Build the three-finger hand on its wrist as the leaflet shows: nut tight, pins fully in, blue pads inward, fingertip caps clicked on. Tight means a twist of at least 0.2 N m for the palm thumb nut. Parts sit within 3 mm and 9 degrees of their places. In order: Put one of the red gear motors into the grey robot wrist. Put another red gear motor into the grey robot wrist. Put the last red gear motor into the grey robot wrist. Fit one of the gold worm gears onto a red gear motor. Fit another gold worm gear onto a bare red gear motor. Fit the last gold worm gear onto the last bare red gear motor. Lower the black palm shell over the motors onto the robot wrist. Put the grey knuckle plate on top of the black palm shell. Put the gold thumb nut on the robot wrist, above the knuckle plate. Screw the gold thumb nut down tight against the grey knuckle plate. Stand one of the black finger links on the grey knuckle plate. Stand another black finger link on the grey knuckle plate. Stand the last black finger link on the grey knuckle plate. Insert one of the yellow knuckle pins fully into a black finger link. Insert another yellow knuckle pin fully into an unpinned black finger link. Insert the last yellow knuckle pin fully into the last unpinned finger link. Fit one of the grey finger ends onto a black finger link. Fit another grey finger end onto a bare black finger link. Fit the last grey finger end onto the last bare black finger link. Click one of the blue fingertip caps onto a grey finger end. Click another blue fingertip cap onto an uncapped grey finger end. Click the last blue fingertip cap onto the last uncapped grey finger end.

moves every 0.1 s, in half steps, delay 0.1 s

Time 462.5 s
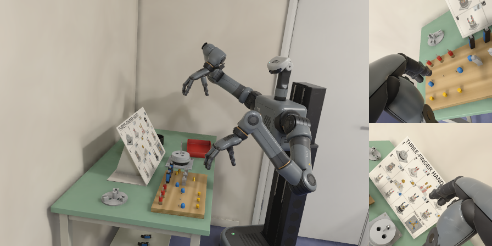C517 R526569635499600499402499478096t517487622i529606624m506607625r482607621e559556722 L551621530500600500597500522096t517513622i529394623m506393625r482393621e639636529

hold
R500496500 L500496500
R500488500e500488500 L500488500e500488500
R500478500e500476500 L500478500e502476501
R502468501e499466502 L502468501e502466501
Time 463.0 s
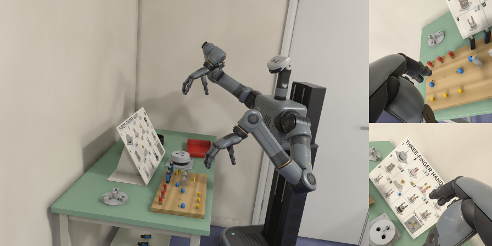C517 R526567634500600499402499478096t517487622i529606624m506607625r482607621e559553722 L551619530500600500597500522096t517513622i529394623m506393625r482393621e639634529

R502458501e500460500 L502458501e498460499
R500448500e501454498 L500448500e494454498
R500446500e500454496 L500446500e493452497
R500454500e501456498 L500452500e496456499
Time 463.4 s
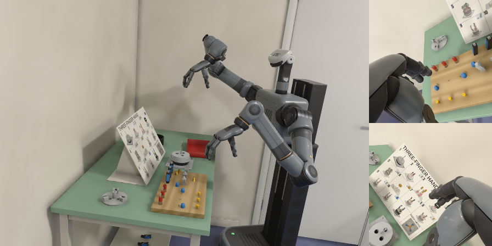C517 R526556635500600499402499478096t517487622i529606624m506607625r482607621e559544722 L551608530500600500597500522096t517513622i529394623m506393625r482393621e638624529

R500462500e500460500 L500460500e502460501
R500462500e499460502 L500462500e502460501
R502458501e500458500 L500460500e500458500
R502456501e500458500 L500456500e498458499
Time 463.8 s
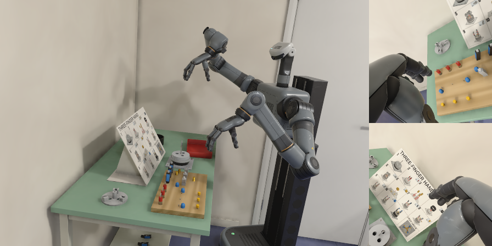C517 R526548635500600499402499478096t517487622i529606624m506607625r482607621e559535722 L551600530500600500597500522096t517513622i529394623m506393625r482393621e638615529

R500458500e500460500 L500458500e500458500
R500460500e500460500 L500458500e502458501
R500458500e500458500 L500458500e502458501
R500458500e500458500 L500458500e502458501
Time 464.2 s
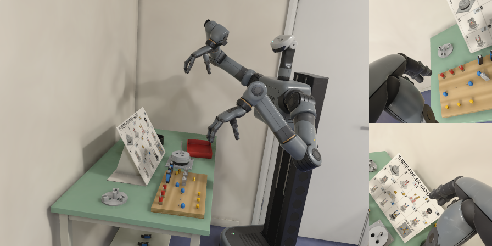C517 R526538635500600499402499478096t517487622i529606624m506607625r482607621e559526722 L551590530500600500597500522096t517513622i529394623m506393625r482393621e638606529

R500456500e500456500 L502456501e500458500
R500458500e502458501 L502458501e500458500
R500460500e500460500 L500460500e500460500
R500460500e500460500 L500460500e500460500
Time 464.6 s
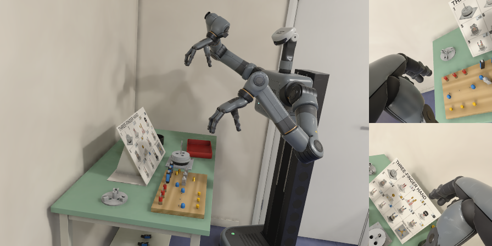C517 R526529635500600499402499478096t517487622i529606624m506607625r482607621e559517722 L551581530500600500597500522096t517513622i529394623m506393625r482393621e638597529

R500462500e500460500 L500460500e502460501
R502462501e499460502 L500462500e502460501
R502468501e500462504 L500470500e506464502
R500478500e500472504 L500478500e507472503
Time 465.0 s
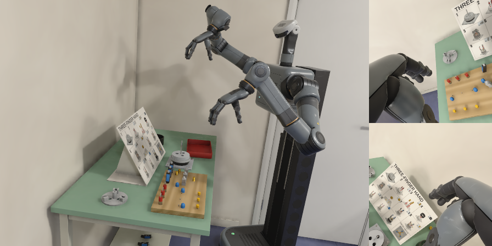C517 R526521634499600499402499478096t517487622i529606624m506607625r482607621e559508722 L551573530500600500597500522096t517513622i529394623m506393625r482393621e639589529

R499490502
hold
hold
hold
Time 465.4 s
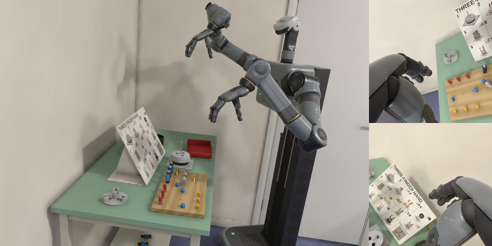C517 R526520635500600499402499478096t517487622i529606624m506607625r482607621e559507723 L551572530500600500597500522096t517513622i529394623m506393625r482393621e639587529

hold
L502498501
B500500505
B500500516
B500500532
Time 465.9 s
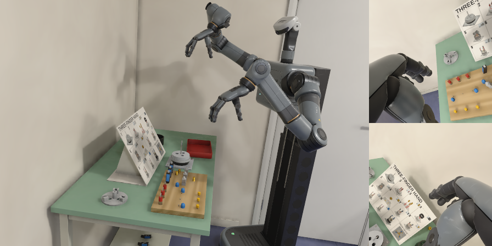C517 R526520634499600499403499478096t517487622i529606624m506607625r482607621e558507721 L552572529500600500597500523096t517513622i529394623m506393625r482393621e641587529

R502500494 L501500496 B500500546
B500500557
R503498493 L504500495 B500500565
B500500571
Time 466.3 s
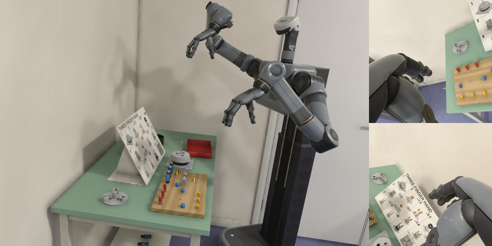C517 R529520616500600499407499464096t517487622i529606624m506607625r482607621e547507705 L569572516500600500593500537096t517513622i529394623m506393625r482393621e660587529

B500500574
L502498501 B500500575
B500500575
B500500571
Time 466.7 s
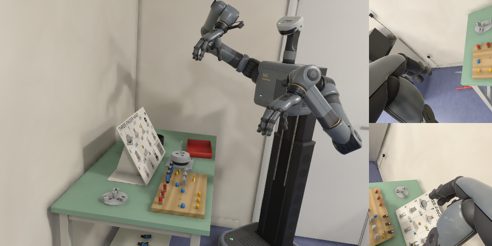C517 R538520590500600499417499445096t517487622i529606624m506607625r482607621e536507680 L600572501500600500583500556096t517513622i529394623m506393625r482393621e685587533

B500500564
B500500554
B500500542
L497498503 B500500529
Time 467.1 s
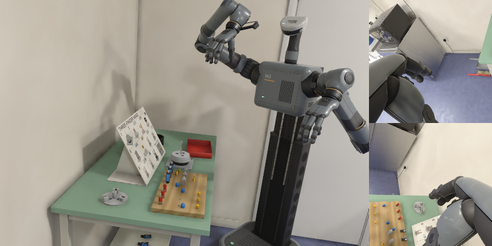C517 R550520569500600499428499430096t517487622i529606624m506607625r482607621e532507660 L627572494499600500571500570096t517513622i529394623m506393625r482393621e703587540

R496500505 B500500515
L495500502 B503500504
R497500503 B513500499
L496500500 B526500499
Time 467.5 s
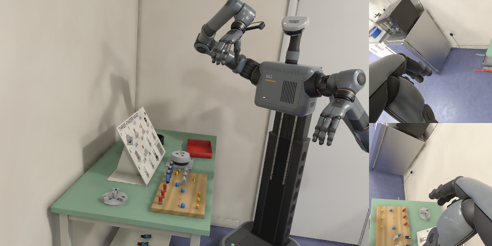C517 R553520566500600499431499428096t517487622i529606624m506607625r482607621e530507656 L632572493499600500568501573096t517513622i529394623m506393625r482393621e704587540

B539500500
B549500501
B556500501
B560500501
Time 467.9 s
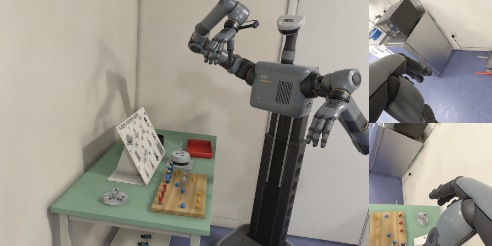C517 R540520553500600499431499428096t517487622i529606624m506607625r482607621e516507641 L620572480499600500568501573096t517513622i529394623m506393625r482393621e691587526

B560500501
B557500501
B549500501
B540500500
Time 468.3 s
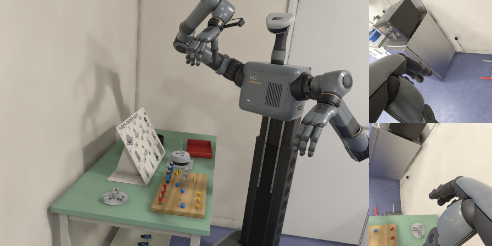C517 R522520534500600499431500427096t517487622i529606624m506607625r482607621e500507624 L602572461500600500568500573096t517513622i529394623m506393625r482393621e675587508

B528500500
B514500500
B503500496
B499500485
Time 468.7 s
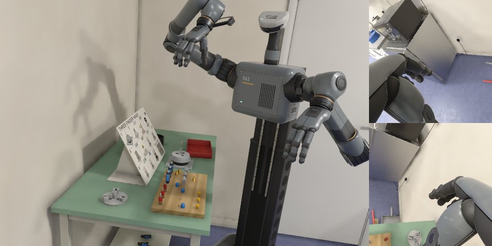C517 R515521525500600500431500427096t517487622i529606623m506607625r482607621e494507618 L595573453500600501568500573096t517513622i529394623m506393625r482393621e669587503

B499500471
R495500502 L496500500 B500500457
B500500446
R491504501 L489502500 B500500437
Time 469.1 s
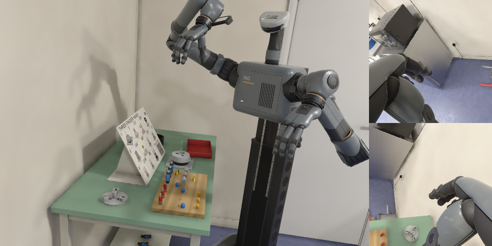C517 R510520536500600499425499434096t517487622i529606623m506607625r482607621e497507632 L582572457499600500575501567096t517513622i529394623m506393625r482393621e657587497

B500500430
B500500425
B500500422
B500500423
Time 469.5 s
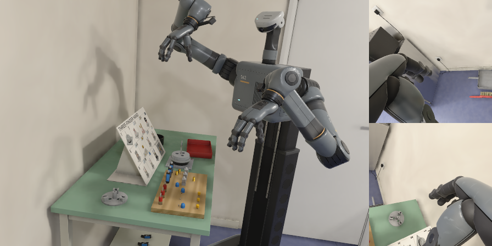C517 R497520560500600499413499451096t517487622i529606623m506607625r482607621e505507657 L551572467500600500587500550096t517513622i529394623m506393625r482393621e633587491

L498500499 B500500426
B500500431
B500500437
B500500447
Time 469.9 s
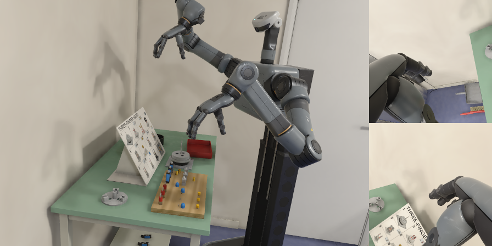C517 R490520587500600499404500471096t517487622i529606623m506607625r482607621e518507679 L523572484500600500595500530096t517513622i529394623m506393625r482393621e608587490

B500500459
L503500497 B500500472
R500500496 B500500485
R500500494 L502502494
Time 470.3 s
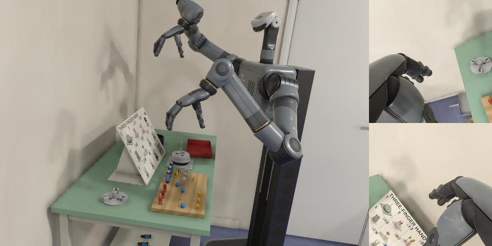C517 R489520601499600499402499482096t517487622i529606623m506607625r482607621e526507688 L510572496500600500598500519096t517513622i529394623m506393625r482393621e598587491

hold
hold
hold
hold
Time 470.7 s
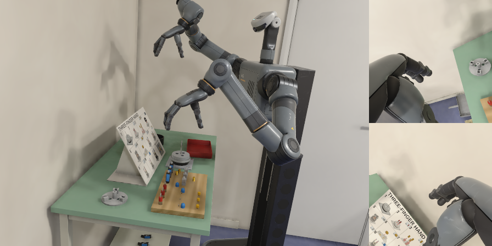C517 R489520601499600499402499482096t517487622i529606623m506607625r482607621e525507687 L510572495500600500598500518096t517513622i529394623m506393625r482393621e598587491

hold
hold
hold
hold
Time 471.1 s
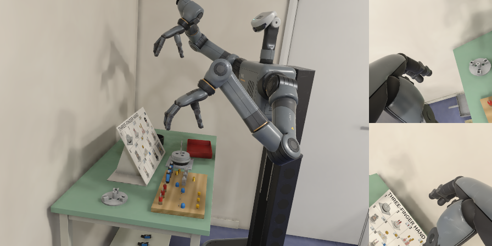C517 R489520601499600499402499482096t517487622i529606623m506607625r482607621e525507687 L510572495500600500598500519096t517513622i529394623m506393625r482393621e598587491

Lr501508501
Lr503537497
Lr505562472
Lr504555453
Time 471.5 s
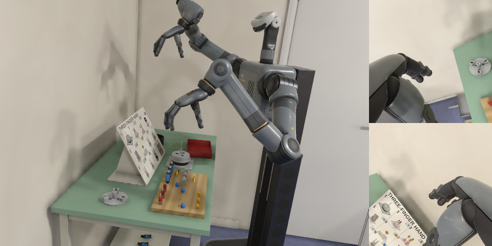C517 R489520601499600499402499482096t517487622i529606623m506607625r482607621e525507687 L510572495500600500598500519096t517513622i529394623m506393625r485433616e598587491

Lr501527452
hold
hold
Lr500500497
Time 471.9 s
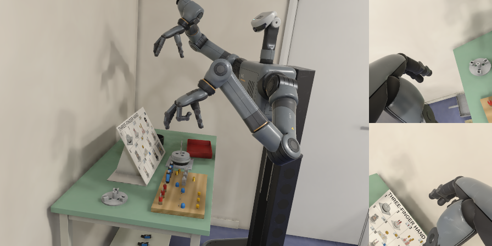C517 R489520601499600499402499482096t517487622i529606623m506607625r482607621e525507687 L510572495500600500598500519096t517513622i529394623m506393625r487460568e598587491

L499504502t500495501i499505501m500506500
L499510504500502500500t500489502i499511501m500511500r500500499
L496520509t500486502i499511501m500512500
L494532515500504500500t500488501i499512500m500512500
